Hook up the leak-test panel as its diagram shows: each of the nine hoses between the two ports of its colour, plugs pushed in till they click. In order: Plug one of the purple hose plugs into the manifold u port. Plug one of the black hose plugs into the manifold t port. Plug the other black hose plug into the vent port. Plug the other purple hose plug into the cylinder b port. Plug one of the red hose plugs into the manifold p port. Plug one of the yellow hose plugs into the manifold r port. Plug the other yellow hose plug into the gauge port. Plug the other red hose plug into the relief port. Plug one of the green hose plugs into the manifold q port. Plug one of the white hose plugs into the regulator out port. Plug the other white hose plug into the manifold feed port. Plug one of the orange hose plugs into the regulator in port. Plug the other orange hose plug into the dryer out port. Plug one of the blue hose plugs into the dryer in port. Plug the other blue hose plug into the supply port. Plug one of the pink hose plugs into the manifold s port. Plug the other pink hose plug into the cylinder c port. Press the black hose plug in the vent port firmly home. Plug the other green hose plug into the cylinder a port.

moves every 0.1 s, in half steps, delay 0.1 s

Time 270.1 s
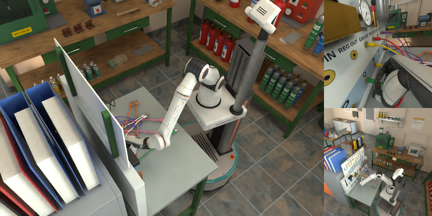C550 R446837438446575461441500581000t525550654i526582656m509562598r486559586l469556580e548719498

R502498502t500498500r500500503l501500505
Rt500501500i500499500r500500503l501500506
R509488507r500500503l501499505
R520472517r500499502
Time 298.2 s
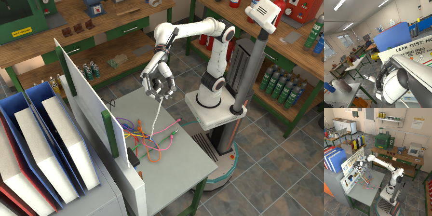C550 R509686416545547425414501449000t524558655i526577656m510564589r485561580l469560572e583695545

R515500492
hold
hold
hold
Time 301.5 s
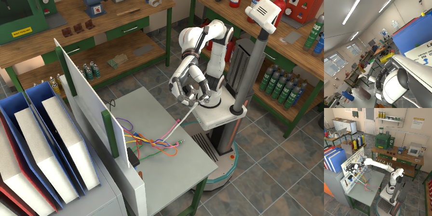C550 R535662389549528418414500449000t524558655i526577656m510564589r485561580l469560572e580695540

hold
hold
R515500494
R529504482
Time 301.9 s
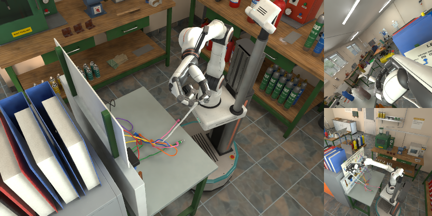C550 R535662389549528417414500449000t524558655i526577656m510564589r485561580l469560572e580695540

R538508475500498500500
R540508473
R538508473500498502500
R540508475502496502500
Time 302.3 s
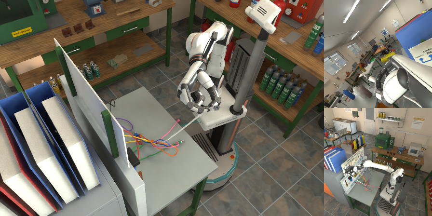C550 R544664383550528418415500448000t524558655i526577656m510564589r485561580l469560572e581695539

R540508475
R540506475500498500500
R540506473500496500500
R540508473
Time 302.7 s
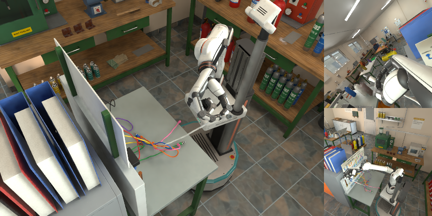C550 R553667377552529420416500446000t524558655i526577656m510564589r485561580l469560572e580696536

R540510471500498500500
R540506473500496500500
R540506475
R540510473502498500500
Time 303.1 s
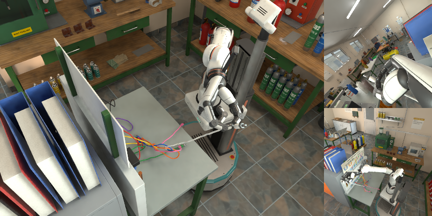C550 R562669370554530421417500444000t524558655i526577656m510564589r485561580l469560572e580696532

R540508473500496500500
R540506473500496500500
R538508473
R540508473500498500500
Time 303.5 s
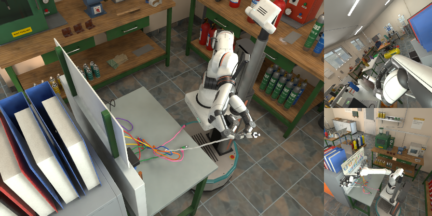C550 R571672363555531422418500442000t524558655i526577656m510564589r485561580l469560572e580697528

R533506478
R522504487
R511500495
R504498501
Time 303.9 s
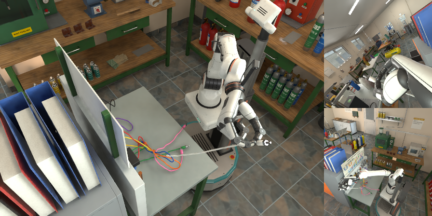C550 R577673358556531423419500442000t524558655i526577656m510564589r485561580l469560572e581698524

hold
hold
hold
hold
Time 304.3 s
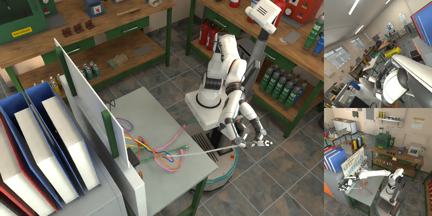C550 R577673358556531423419500442000t524558655i526577656m510564589r485561580l469560572e581698523

hold
R491484519
R482470532
R476458543496500497500
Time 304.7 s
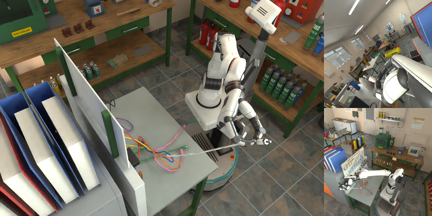C550 R576672360556530423419500442000t524558655i526577656m510564589r485561580l469560572e581698524

R476460543494500497500
R476460543493500495500
R476460543491500493500
R474460543491500495500
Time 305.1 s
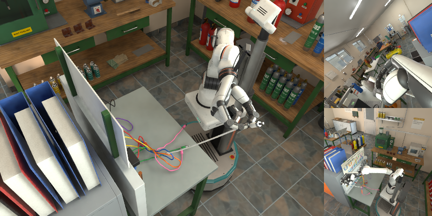C550 R570663369557525421419500442000t524558655i526577656m510564589r485561580l469560572e581696530

R474458543491500495500
R474460543491500493500
R478460542491500493500
R478458542491500493500
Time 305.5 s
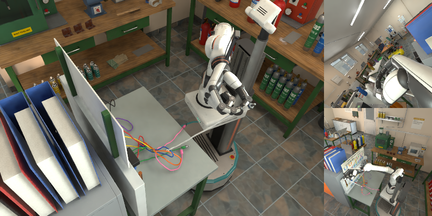C550 R565654378558516420419500442000t524558655i526577656m510564589r485561580l469560572e581695537

R476458543491500493500
R476458543489498492500
R476456541489500494500
R477456539491500495500
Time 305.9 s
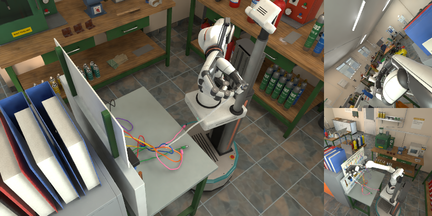C550 R559644386559506419419500441000t524558655i526577656m510564589r485561580l469560572e583695542

R479456540491500493500
R479456540489500492500
R479456540489500492500
R479454540491500493500
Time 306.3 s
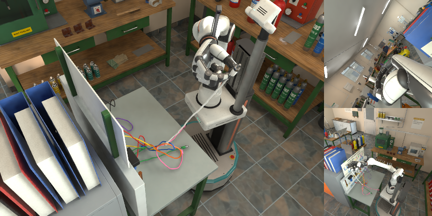C550 R554634394559497419419500441000t524558655i526577656m510564589r485561580l469560572e584695545

R479452540491500493500
R481454538491500495500
R481454536489500494500
R481454536489500492500
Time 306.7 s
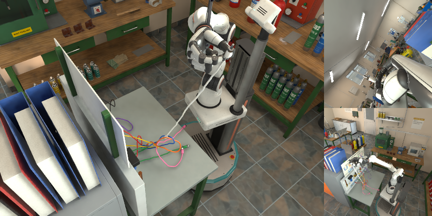C550 R550624402558488420419500441000t524558655i526577656m510564589r485561580l469560572e584695546

R479454538489500492500
R479452538489500492500
R479454536491500493500
R481452536493500495500
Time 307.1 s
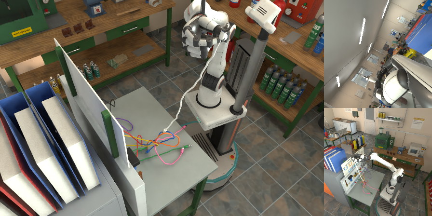C550 R545613410557479421419500441000t524558655i526577656m510564589r485561580l469560572e584695546

R479454538495500495500
R481460534496500497500
R486468526
R494482513498500500500
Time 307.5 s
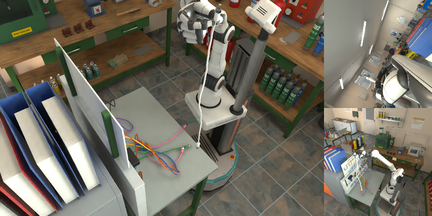C550 R541604417557475422419500441000t524558655i526577656m510564589r485561580l469560572e582695543

hold
R499498504
hold
R499498504
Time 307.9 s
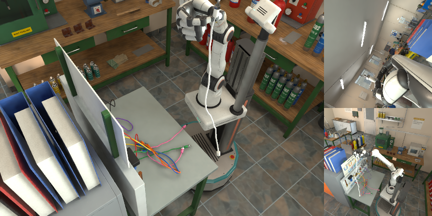C550 R540603417557475422419500441000t524558655i526577656m510564589r485561580l469560572e581695543

hold
hold
hold
hold
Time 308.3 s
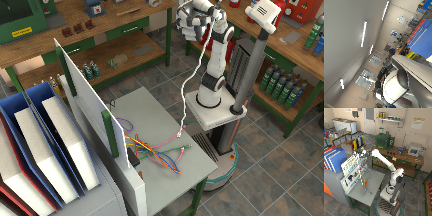C550 R540603417557475422419500441000t524558655i526577656m510564589r485561580l469560572e581695543

hold
hold
hold
hold
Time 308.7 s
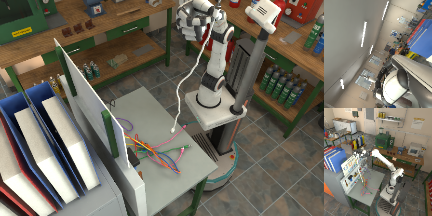C550 R540603417557475422419500441000t524558655i526577656m510564589r485561580l469560572e581695543

hold
hold
hold
hold
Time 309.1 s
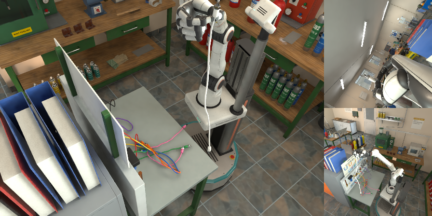C550 R540603417557475422419500441000t524558655i526577656m510564589r485561580l469560572e581695543

hold
hold
hold
hold
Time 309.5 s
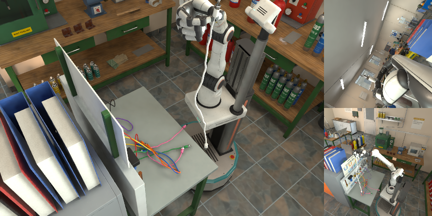C550 R540603417557475422419500441000t524558655i526577656m510564589r485561580l469560572e581695543

hold
hold
hold
hold
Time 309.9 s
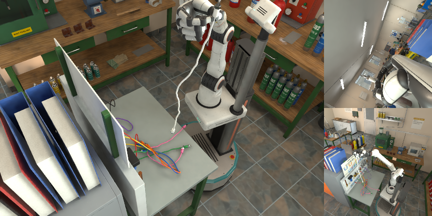C550 R540603417557475422419500441000t524558655i526577656m510564589r485561580l469560572e581695543

hold
hold
hold
hold
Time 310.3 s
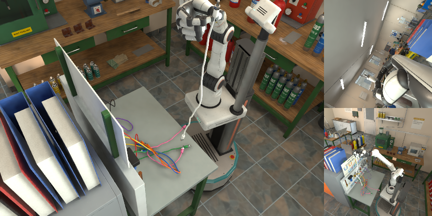C550 R540603417557475422419500441000t524558655i526577656m510564589r485561580l469560572e581695543

hold
hold
hold
hold
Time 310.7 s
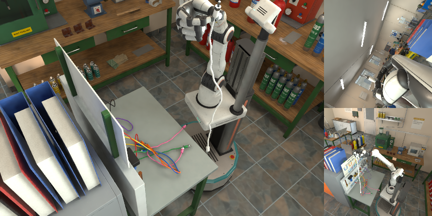C550 R540603417557475422419500441000t524558655i526577656m510564589r485561580l469560572e581695543

hold
hold
hold
hold
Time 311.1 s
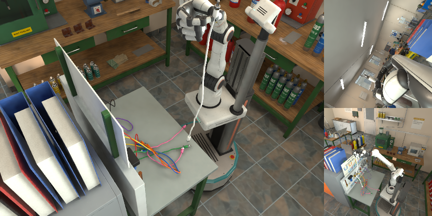C550 R540603417557475422419500441000t524558655i526577656m510564589r485561580l469560572e581695543

hold
hold
hold
hold
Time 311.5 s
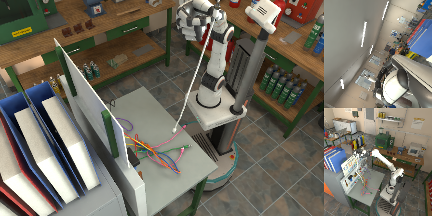C550 R540603417557475422419500441000t524558655i526577656m510564589r485561580l469560572e581695543

hold
hold
hold
hold
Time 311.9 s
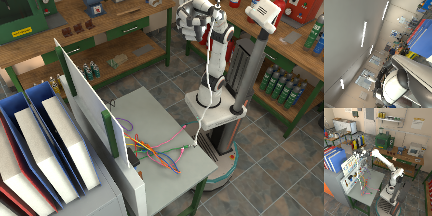C550 R540603417557475422419500441000t524558655i526577656m510564589r485561580l469560572e581695543

hold
hold
hold
hold
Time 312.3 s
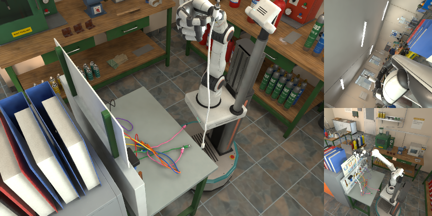C550 R540603417557475422419500441000t524558655i526577656m510564589r485561580l469560572e581695543

hold
hold
hold
hold
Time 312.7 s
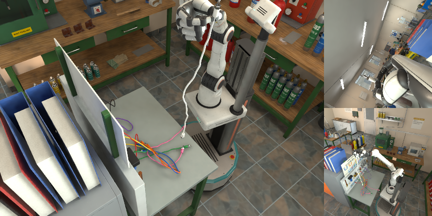C550 R540603417557475422419500441000t524558655i526577656m510564589r485561580l469560572e581695543

hold
hold
hold
hold
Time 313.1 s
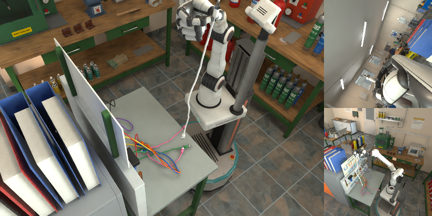C550 R540603417557475422419500441000t524558655i526577656m510564589r485561580l469560572e581695543

hold
hold
hold
hold
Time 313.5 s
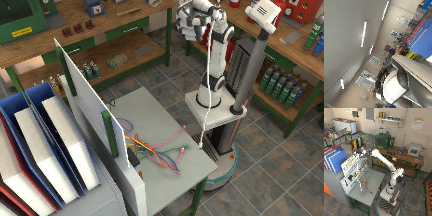C550 R540603417557475422419500441000t524558655i526577656m510564589r485561580l469560572e581695543

hold
hold
hold
hold
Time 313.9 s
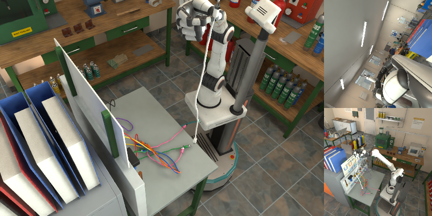C550 R540603417557475422419500441000t524558655i526577656m510564589r485561580l469560572e581695543

hold
hold
hold
hold
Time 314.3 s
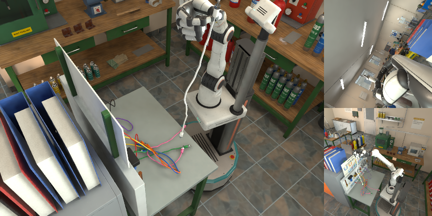C550 R540603417557475422419500441000t524558655i526577656m510564589r485561580l469560572e581695543

hold
hold
hold
hold
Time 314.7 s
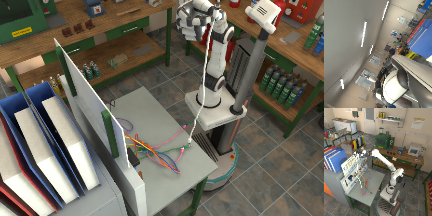C550 R540603417557475422419500441000t524558655i526577656m510564589r485561580l469560572e581695543

hold
hold
hold
hold
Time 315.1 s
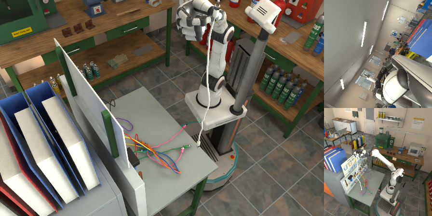C550 R540603417557475422419500441000t524558655i526577656m510564589r485561580l469560572e581695543

hold
hold
hold
hold
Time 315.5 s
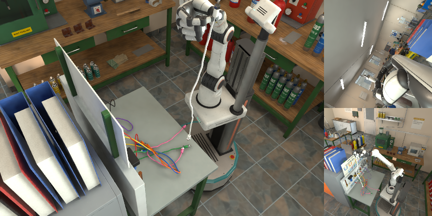C550 R540603417557475422419500441000t524558655i526577656m510564589r485561580l469560572e581695543

hold
hold
hold
hold
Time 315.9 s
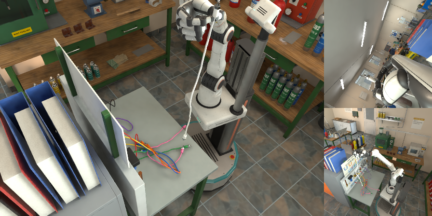C550 R540603417557475422419500441000t524558655i526577656m510564589r485561580l469560572e581695543

hold
hold
hold
hold
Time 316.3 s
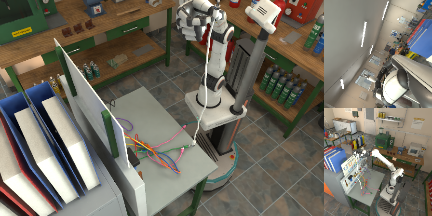C550 R540603417557475422419500441000t524558655i526577656m510564589r485561580l469560572e581695543

hold
hold
hold
hold
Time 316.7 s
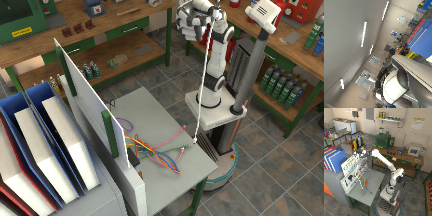C550 R540603417557475422419500441000t524558655i526577656m510564589r485561580l469560572e581695543

hold
hold
hold
hold
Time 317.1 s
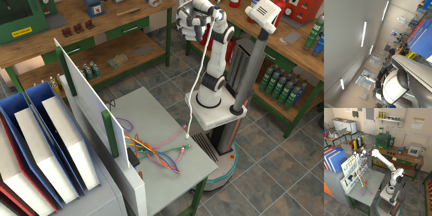C550 R540603417557475422419500441000t524558655i526577656m510564589r485561580l469560572e581695543

hold
hold
hold
hold
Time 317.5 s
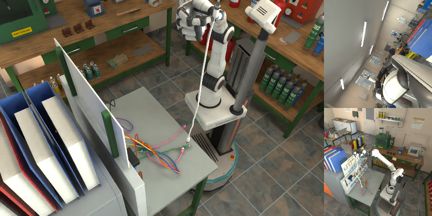C550 R540603417557475422419500441000t524558655i526577656m510564589r485561580l469560572e581695543

hold
hold
hold
hold
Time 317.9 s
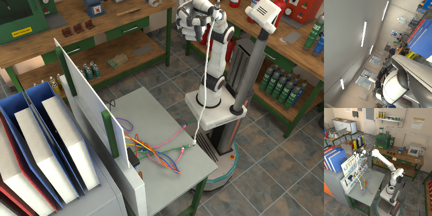C550 R540603417557475422419500441000t524558655i526577656m510564589r485561580l469560572e581695543

hold
hold
hold
hold
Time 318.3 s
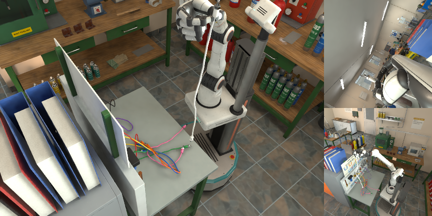C550 R540603417557475422419500441000t524558655i526577656m510564589r485561580l469560572e581695543

hold
hold
hold
hold
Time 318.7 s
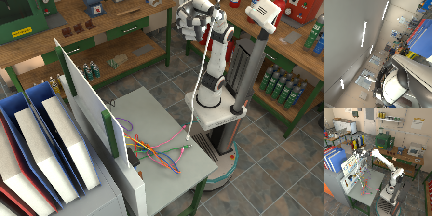C550 R540603417557475422419500441000t524558655i526577656m510564589r485561580l469560572e581695543

hold
hold
hold
hold
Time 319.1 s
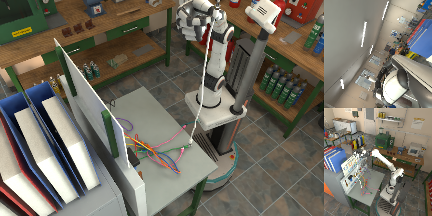C550 R540603417557475422419500441000t524558655i526577656m510564589r485561580l469560572e581695543

hold
hold
hold
hold
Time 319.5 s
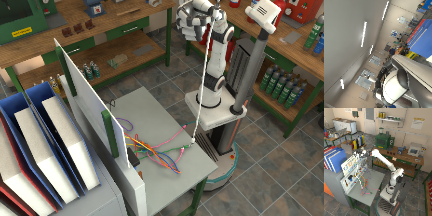C550 R540603417557475422419500441000t524558655i526577656m510564589r485561580l469560572e581695543

hold
hold
hold
hold
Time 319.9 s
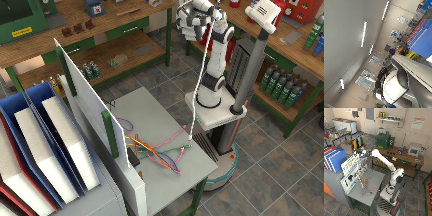C550 R540603417557475422419500441000t524558655i526577656m510564589r485561580l469560572e581695543

hold
hold
hold
hold
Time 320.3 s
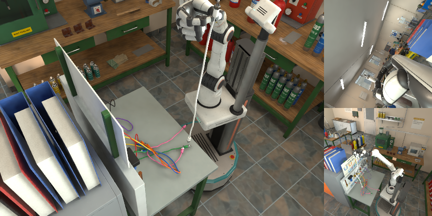C550 R540603417557475422419500441000t524558655i526577656m510564589r485561580l469560572e581695543

hold
hold
hold
hold
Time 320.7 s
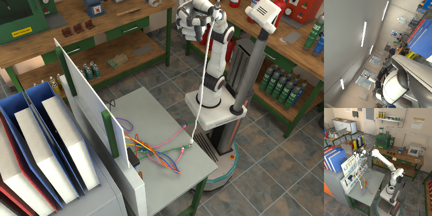C550 R540603417557475422419500441000t524558655i526577656m510564589r485561580l469560572e581695543

hold
hold
hold
R492514499503502496500
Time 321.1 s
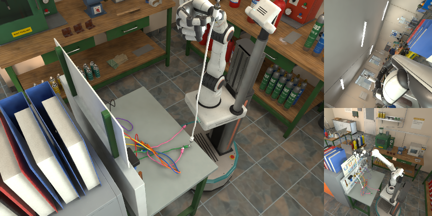C550 R540603417557475422419500441000t524558655i526577656m510564589r485561580l469560572e581695543

R485534494505502493500
R475554489507502491500
R468570484508502489500
R462584479508504487500
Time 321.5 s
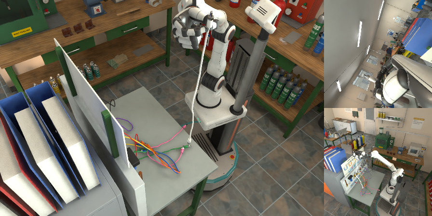C550 R536612415554475420418507443000t524558655i526577656m510564589r485561580l469560572e583695545

R461588477508506485500
R461590477506508483500
R460590479502510484500
R460592479502512484500
